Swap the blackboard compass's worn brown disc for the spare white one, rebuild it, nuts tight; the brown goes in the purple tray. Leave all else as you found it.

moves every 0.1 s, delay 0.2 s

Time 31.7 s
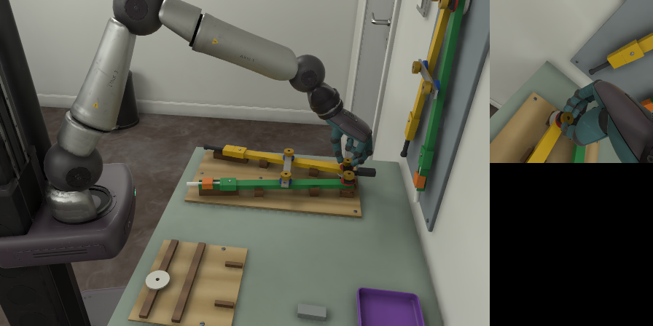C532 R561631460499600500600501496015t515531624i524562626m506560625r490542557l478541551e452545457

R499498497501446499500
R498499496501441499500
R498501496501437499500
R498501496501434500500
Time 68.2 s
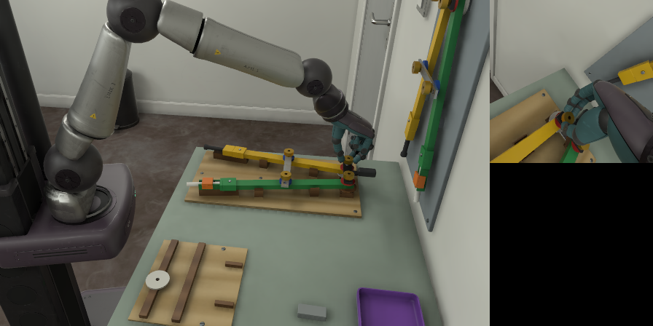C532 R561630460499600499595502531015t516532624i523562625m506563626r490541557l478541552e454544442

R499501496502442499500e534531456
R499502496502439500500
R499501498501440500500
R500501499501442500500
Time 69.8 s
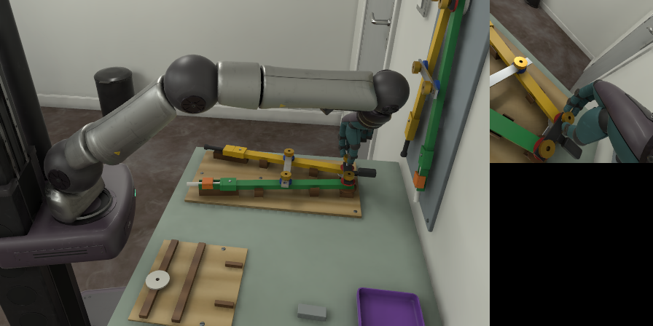C532 R561629460500600500497500600016t514532624i524561625m506563626r490543556l478542550e479568421

R499497513500538500500t501511497
R499497514500542500500t501513496i499495499m500491496
R498497515500543499500t502515495
R498496514500544499500t502516495i499494498m500490496
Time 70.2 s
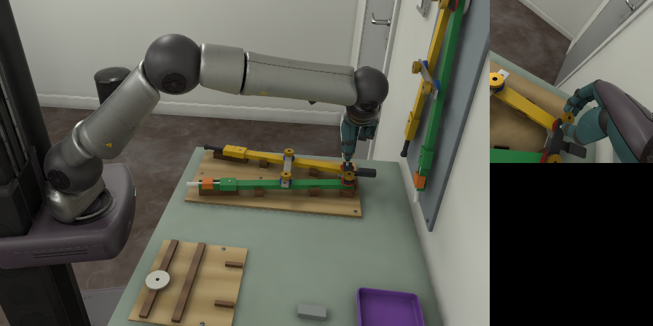C532 R561628464499600500538500593016t514532624i524561625m506563626r490543556l478542550e469557423

R499496514500543499500
R499497514500543500500
R499498515500543500500
R499502515500544499500
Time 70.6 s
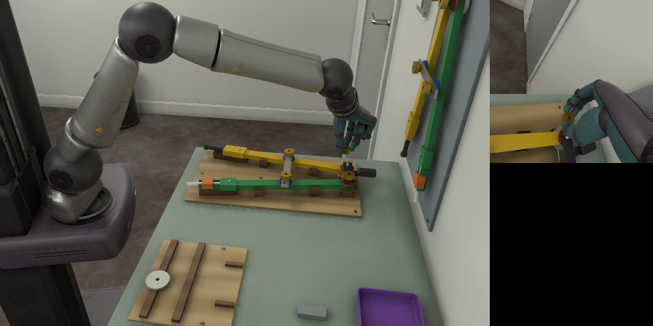C532 R561627469499600500574501567015t515532624i524561625m506563625r490543556l478542550e461549430

R499508514499542499500
R500521511499531499500
R500532506500519499500
R500535502t501513497i499496499m499492497
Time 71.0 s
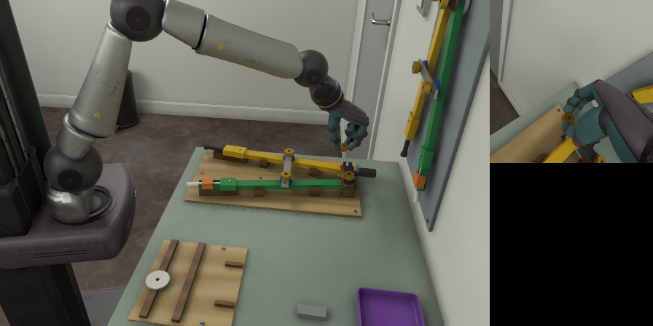C532 R560629474499600500597501523015t515532624i524561625m506563625r490543556l478542550e454545446

R499529500500504500500t500510497i499497499m500493497
R499517499
hold
hold
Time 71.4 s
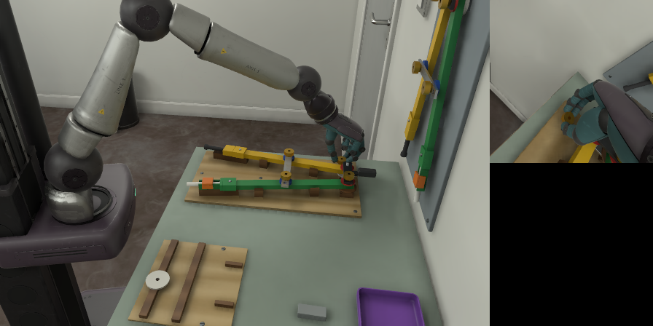C532 R561640475500600500599500511016t515532624i524562625m506563625r490543556l478542550e456547454

Rt501512497
hold
Rt501513496i499495499m499492497
Rt500507498i500498499m500496498
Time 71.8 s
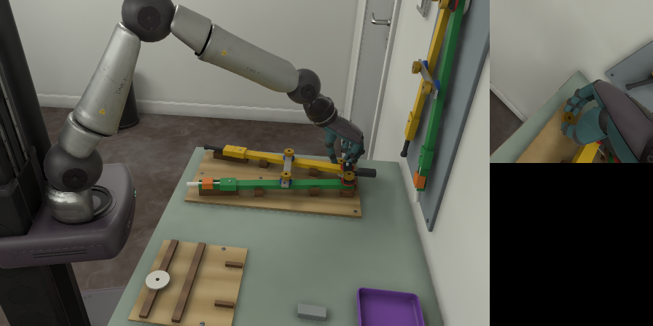C532 R561641475500600500599500511016t515531624i523562625m507563625r490543556l478542550e456548455

Rt499500500i500499500m501500500
Rt500498500i500502500m500502500
Rt500496500i500504500m500504500
Rt500495500i500506500m500506500r500499502l500499501
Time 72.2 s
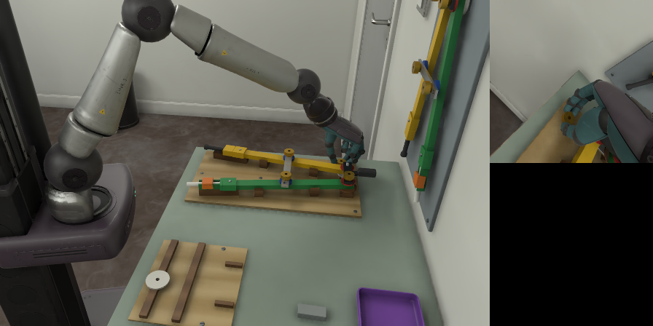C532 R561641475500600500599500511017t515530624i524562625m507564625r490543556l478542550e456548455

Rt500495500i500506500m500505500r500496504l500499503
Rm500503500r500499505l501498506
Rr500499503
R499495500t500496500i500503500m500503500r500501505l500500502
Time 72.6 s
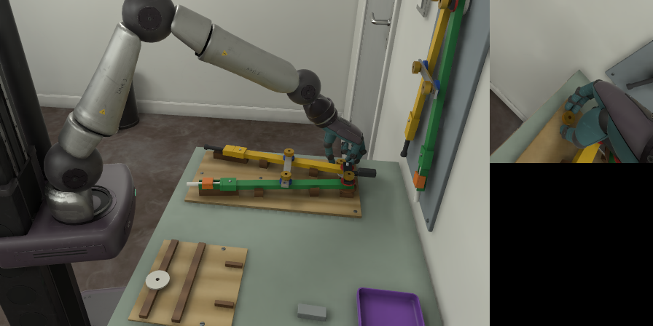C532 R560641475500600500599500511029t515525624i524569625m507570625r490540559l478540554e456548455

R499488500l500500502
R499478499
R499468499r500500502
R499463496500504500500l500500502
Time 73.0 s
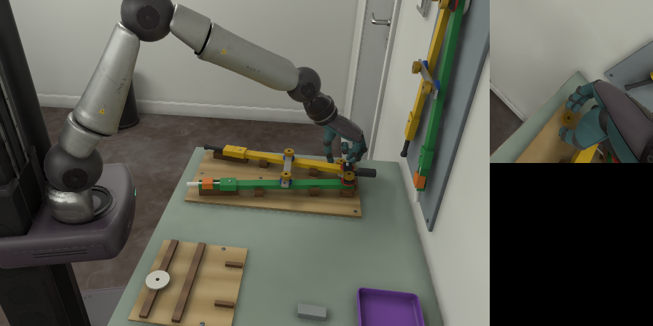C532 R560638475500600500599500511036t515521624i524572625m507572625r490541564l478539557e455547455

R499463492500513500500r500499501
R498472486500524500500r500499501
R498482481500533500500l501500501
R498492478500538500500
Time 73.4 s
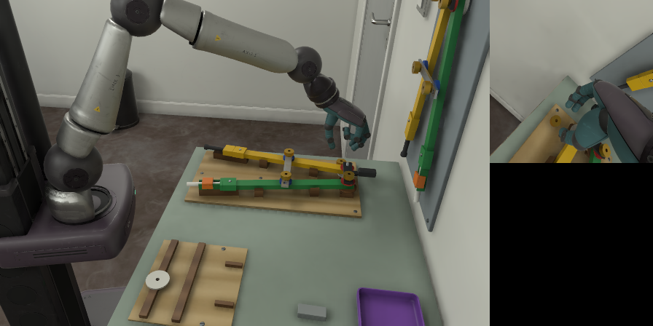C532 R560628473500600500600500502036t515521624i524572625m507573625r490541565l478539559e452545455

R498497476499540500500
R498499476499541500500
R498499476499542500500
R498499476499542500500
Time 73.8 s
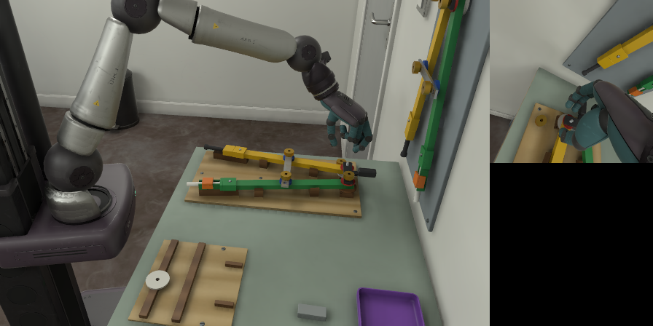C532 R560625465499600501589501454036t515521624i524572625m507573625r490540566l479539560e449548468

R497499476499542500500
R497500476500541500500
R497500476500541500500
R497500475500541500500
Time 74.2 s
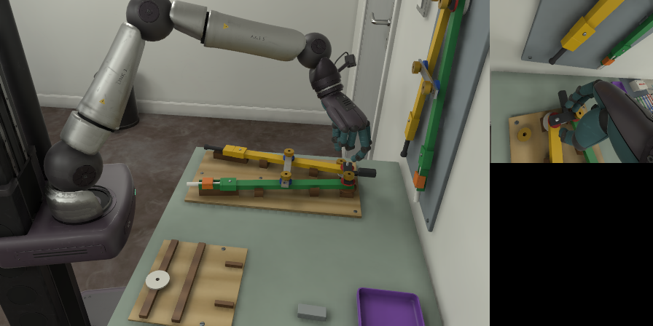C532 R559625458499600500561500420036t515521624i524572625m507573625r490540566l479539560e453553475

R498499476499542500500
R498500478500538500500
R498502482500531500500
R497503487500520500500
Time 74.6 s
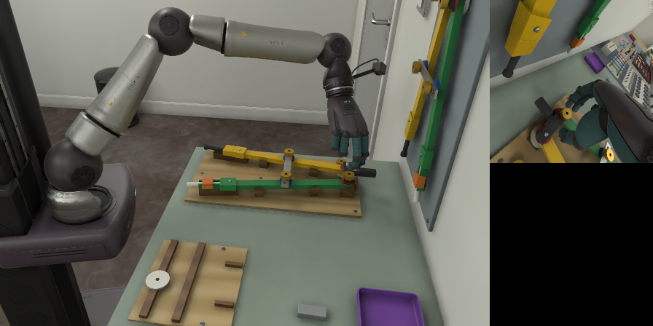C532 R559625450500600500516500401036t515521624i524572625m507573625r490540566l479539560e462562478

R498502493500511500500
hold
hold
hold
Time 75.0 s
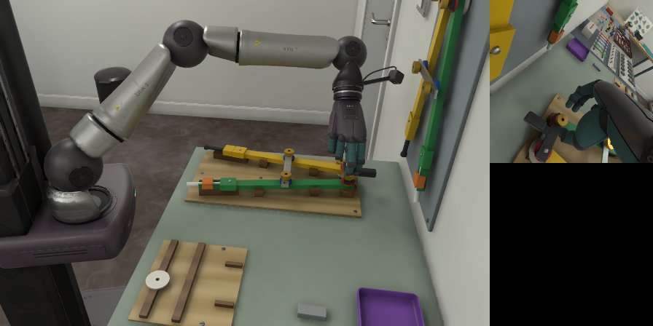C532 R559626446500600500492500400036t515521624i524572625m507573625r490540566l479539560e469568477

R499505499
R499510499t500504500i500496500m500495500
R499514499
R499514500t500504500m500495500
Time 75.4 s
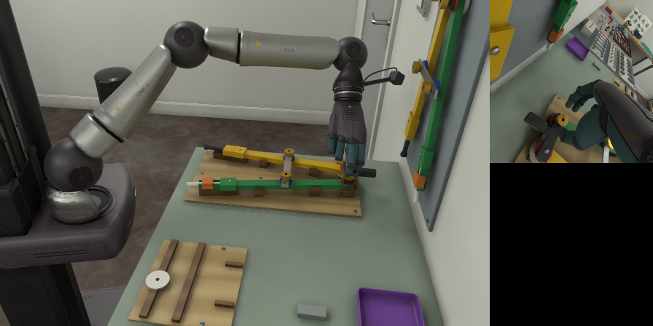C532 R559627446500600500491500400036t515521624i524572625m507572625r490540566l479539560e470569477

R499510499t500504500i500496500m500495500
Rm500495500
Rt500503500i500496500m500495500
Rt500503500i500496500m500495500
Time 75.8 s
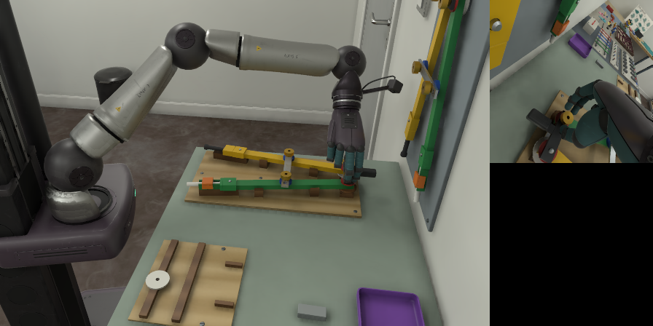C532 R559631446500600500492500400024t515527624i524566625m507565625r490540566l479539560e470570478

Rt500504500m500499500
Rt500504500i500496500
Rt500499500i500498500
Rt500506498i499498499m499494498r500500499l500500499
R499500500500490500500t501512496i499495498m499491497r500500497l500500497
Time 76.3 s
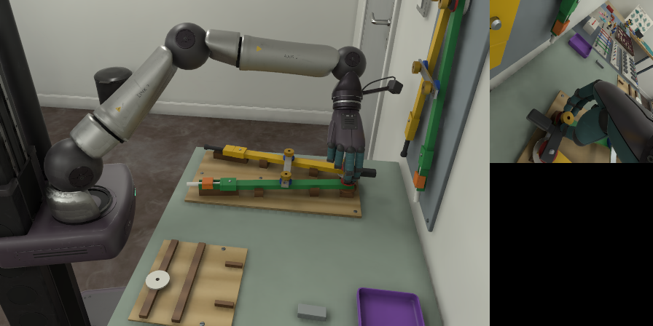C532 R559631446500600500492500400019t515529625i524563625m507563626r490540566l479539560e470570478

R498501502500472500500t501513496e476479507
R497500502500454500500t501512497r500500497l501500497
R498498502500442500500t501512497i499493498r500500497l501501498
R499497500500436500500t499514496i499492498m500493497r500500497l501501498
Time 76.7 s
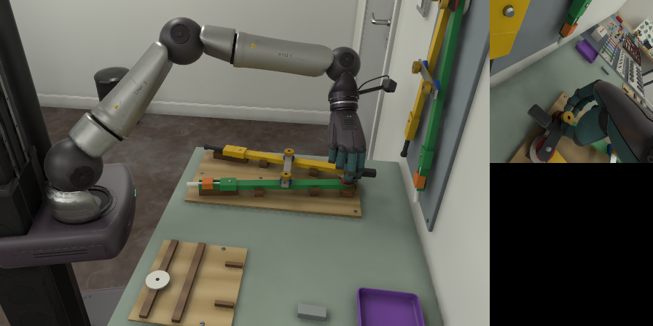C532 R559631447500600500517500402016t517531624i524563625m506560625r490540563l479539557e464564479

R500496499500435500500t499515496i498491498m500492497r500500497l500500498
R500495499500437499500i498491497r500500497l500500498
R500495498501442499500l500500498
R500495498501447499500t499515495r500501498l500501498
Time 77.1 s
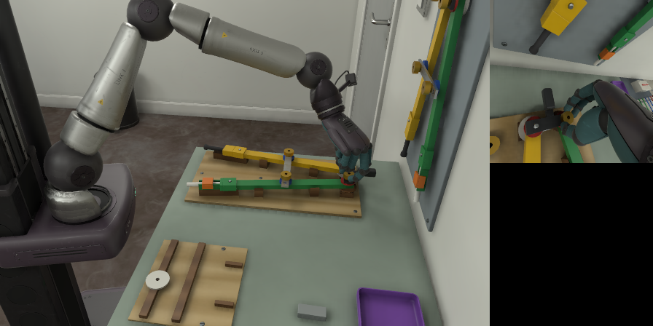C532 R559631446498600500574501432016t516531624i523563625m506560625r490540560l479540554e454552471

R500496498500452499500
R500496498500454498500
R500496498501454498500m500493497r499501499l500501499
R499497498501453499500
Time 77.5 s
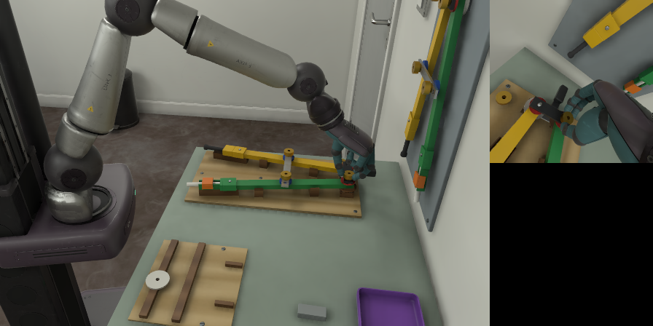C532 R559631446498600499600502495016t516531624i523562625m506560625r491541558l479541552e451543446

R499497497501450499500
R499498497501445499500t498515495i500492498r500501499
R498500496502440500500
R498501496502436500500
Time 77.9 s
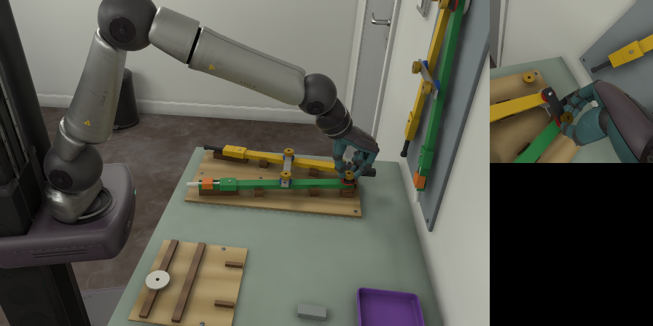C532 R559631446499600499590501543016t516531624i523562625m506560625r490541557l478542551e453544431

R498502497502434500500
R498502498501435500500t499507498i499496499m500496498
R499501498501438501500t501500500i499500500m500499500
R498501498501461501500t500497500i500502500m500502500
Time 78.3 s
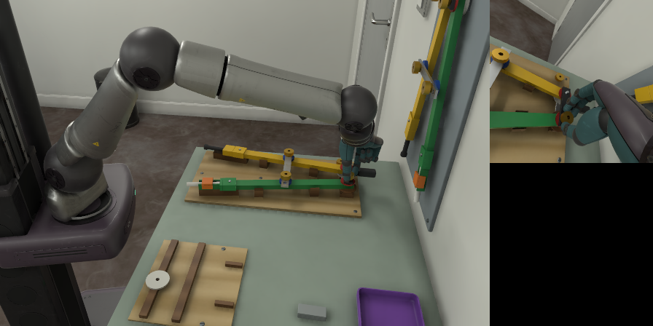C532 R559631446501600499537500593015t515531624i524562625m506561626r490542556l478542551e465555415

R498501497500500501500t500496500i500504500m500504500
R497499497500535501500t500491500i500508499m500511499r500499502l500499501
R497497497500557501500t500494500i500508499m500511499r500497503l500500503
R498496499500567501500i500505500r500499506l500499503
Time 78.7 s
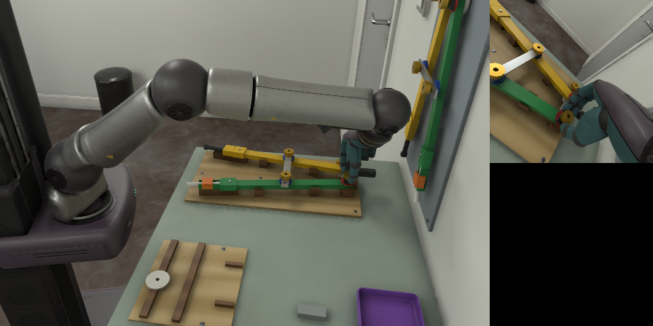C532 R559631445500600500512500599026t516526624i524568625m507566625r490542557l478542551e472564412

R500496500500570500500i500501500m500501500r500499504l501497504
R500495502500569500500r500500503l501498505
R502496500499565499500t499499500i500499500m499499501r500500502
R500497502500558499500r500500502
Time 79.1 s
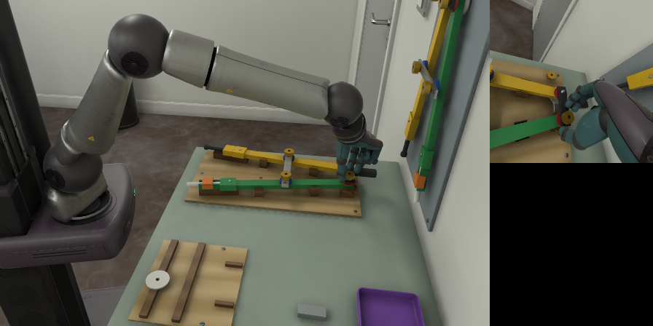C532 R559630446499600500572501569034t516523624i524572625m507572625r490540562l479539555e460551417

R500497501500553499500r500500502l500500502
R499497501500550499500r500500502
R500497501499550499500r500500502e496504569
R499498502499553500500
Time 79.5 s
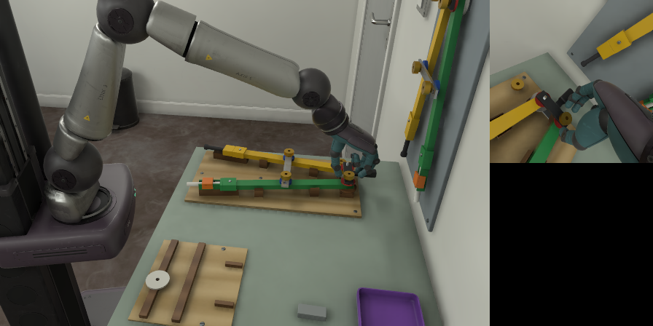C532 R559630446499600501600501500034t515522624i524571625m506571625r490540565l479539559e451543442

R498500503498557500500
R498501503498563500500
R498503502498567500500
R499502501498568500500t500504500i500496500m500495500
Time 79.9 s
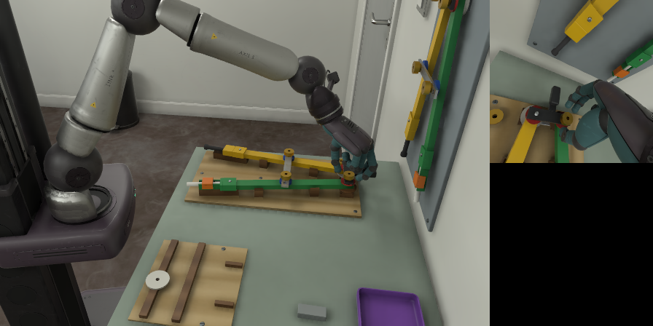C532 R559630447499600502579502439034t515522624i524571625m506571625r490540566l479539560e452548465

R499501499498565500500
R499501499498552501500i500496500m500495500
R499501499498531501500t500503500i500496500m500495500
R499500500499514501500t500503500i500496500m500495500
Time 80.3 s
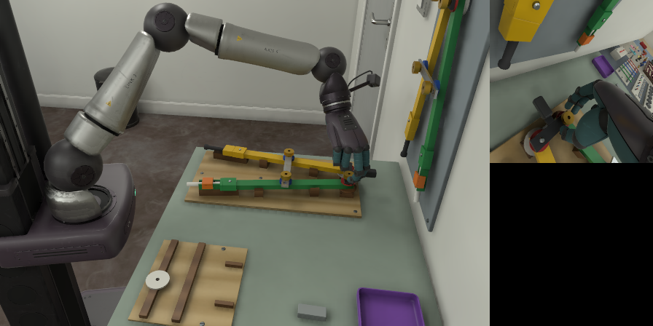C532 R559631447501600501524501403027t515525624i524568625m506567625r490540566l479539560e460560477

Rt500503500i500496500m500495500
Rt500503500i500496500m500500499
R499500499t500503500i500496500
R499500500500497500500t500504500i499496500
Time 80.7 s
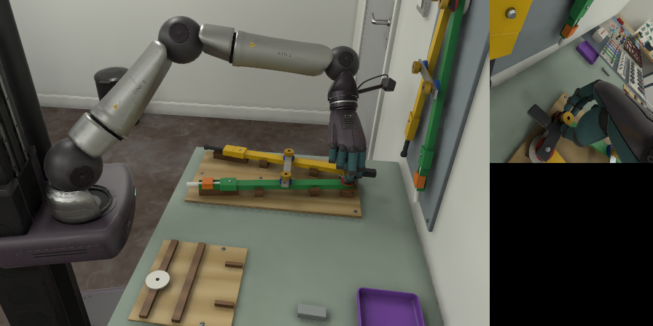C532 R559631446500600500505500400019t515529624i524563625m506563626r490540566l479539560e467567478

R498500500500481500500t500502500i499499500m500498500
R497500501500463500500t501507498i499497499m500495499r500501498l500500498
R497499501501448500500t501512496i499494498m500492498r500500497l501500497
R498498501500441500500t500514495i499492497
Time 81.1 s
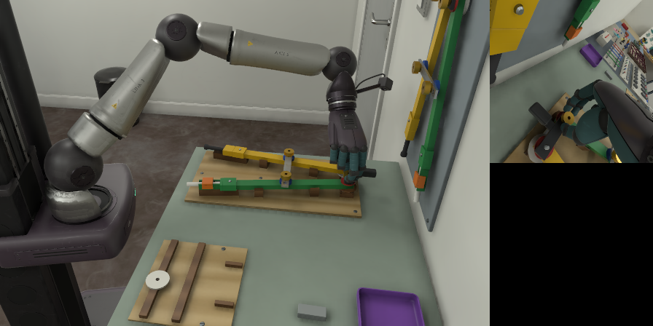C532 R559631447500600500516500401018t515530624i524562626m506563625r490540566l479539560e465565478

R500496499500439500500t500514496i498491497m499492497r500500497l501501497
R500496498500440499500t499513496r500500497
R500495498500444499500l500500498
R500495498500449499500r500500497l500500498
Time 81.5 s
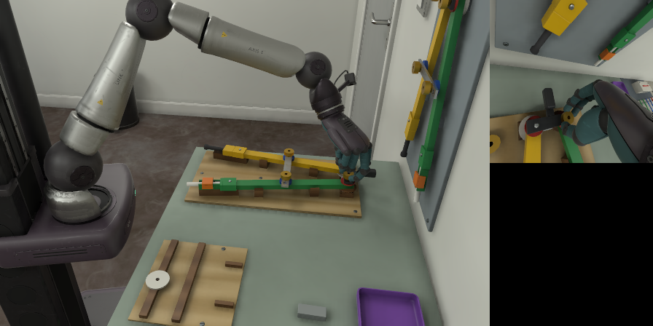C532 R559631447499600500574501433015t516532624i524562625m506562625r490540562l479540556e454552470

R500496498500453499500
R500496498501455499500r500501497l500501498
R500496498501456499500
R500496497501455499500
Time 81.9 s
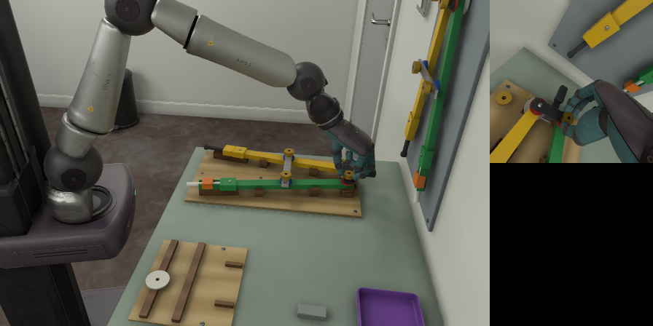C532 R559631447498600499600502493015t516531624i523562625m505562625r490540559l479540553e451543446

R500496497501452499500t499514495i499493497r499501499l500501498
R499497496502449499500
R499499496502444499500
R499500496502440499500t498513496i499492498r500501499
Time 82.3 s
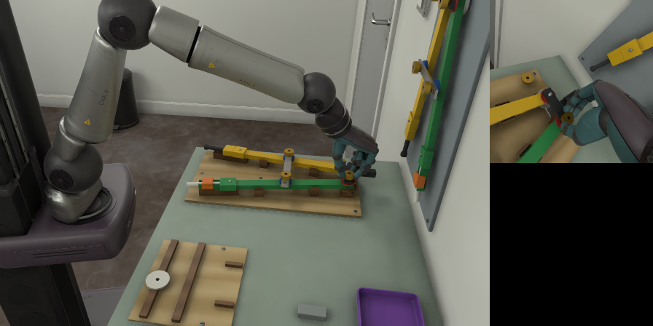C532 R559631446498600499588502547015t516532624i523562625m505562625r490541557l478541551e455545427

R499500496502437499500
R499500497502436500500t498510497i499494498m501495498
R499500498502438500500t500503499i500498499m500498499
R499500498501447500500t501499500i500501500m500501500r500499501
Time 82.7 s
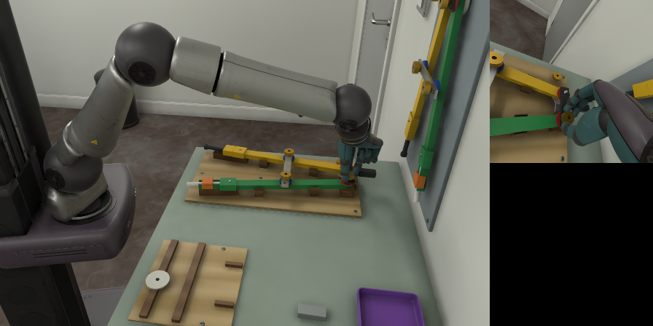C532 R559631446500600499536501593015t515532624i524562625m506562625r490542556l478541551e467558413

R498500498501481500500t501497500i500504500m499503500
R498499497500519501500t500495500i500505500m500505500
R498498496500549501500t499492500i500508500m500509500r500500503l501498502
R499496497500563501500m501508500r500499504l500498505
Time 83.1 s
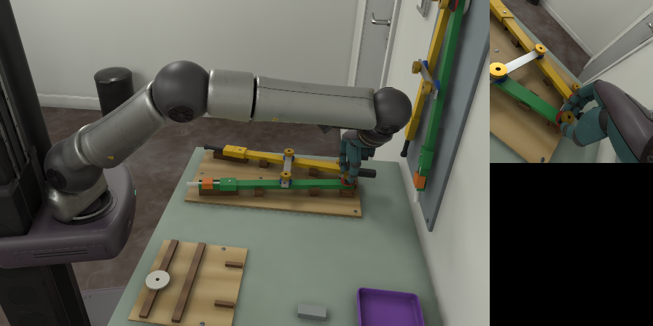C532 R559631446500600500499500600020t516529624i524565625m505564625r490541557l478541551e476568412

R500495499500568500500i500503500m501504500l500499504
R500494501500569499500m501500500r500499506l500499503
R501495502500566499500
R500496502500561499500r500501503l501500502
